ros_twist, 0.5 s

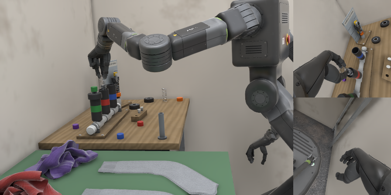R 59 -280 477, 0 0 -100, 100 0 0, 40, tips 15 20 124, 21 74 126, 4 75 125, -12 75 122, -28 77 109. L 560 299 1011, 3 3 -100, -90 44 -1, 17, tips 15 -30 124, 24 -60 125, 6 -65 125, -10 -42 56, -22 -41 51. Base. Camera -281 1353 1180, 51 -84 -20, -86 -51 -6

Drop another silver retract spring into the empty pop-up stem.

right_twist: {linear: {x: 0.000, y: 0.000, z: 0.000}, angular: {x: 0.00, y: 0.00, z: 0.00}}
right_gripper: {position: 0.040}
right_thumb: {thumb_x: 0.000, thumb_y: 0.000, thumb_z: 0.000}
right_index: {index_x: 0.000, index_y: 0.000, index_z: 0.000}
right_middle: {middle_x: 0.000, middle_y: 0.000, middle_z: 0.000}
right_ring: {ring_x: 0.000, ring_y: 0.000, ring_z: 0.000}
right_little: {little_x: 0.000, little_y: 0.000, little_z: 0.000}
left_twist: {linear: {x: -0.001, y: 0.000, z: -0.074}, angular: {x: 0.00, y: 0.00, z: 0.00}}
left_gripper: {position: 0.002}
left_thumb: {thumb_x: -0.002, thumb_y: 0.000, thumb_z: -0.001}
left_index: {index_x: -0.001, index_y: -0.003, index_z: 0.000}
left_middle: {middle_x: 0.000, middle_y: 0.000, middle_z: 0.000}
left_ring: {ring_x: 0.001, ring_y: -0.002, ring_z: -0.002}
left_little: {little_x: -0.001, little_y: -0.002, little_z: 0.000}
cmd_vel: {linear: {x: 0.000, y: 0.000}, angular: {z: 0.000}}
